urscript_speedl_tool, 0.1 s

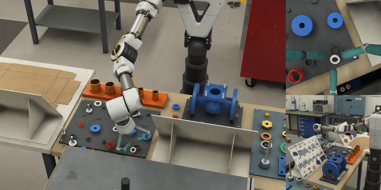R -65 1405 1332, 20 94 27, 41 17 -90, 36, tips 0 -24 168, 21 12 168, -21 13 168. Base. Camera 1445, -1 65 76, 100 2 0

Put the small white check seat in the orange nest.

speedl(in_tool([-0.001, 0.005, 0.017, -0.01, 0.03, 0.65]), a=5)
rq_move(203)
set_thumb([0.000, 0.000, 0.000])
set_index([0.000, 0.000, 0.000])
set_middle([0.000, 0.000, 0.000])
set_base([0.000, 0.000, 0.00])
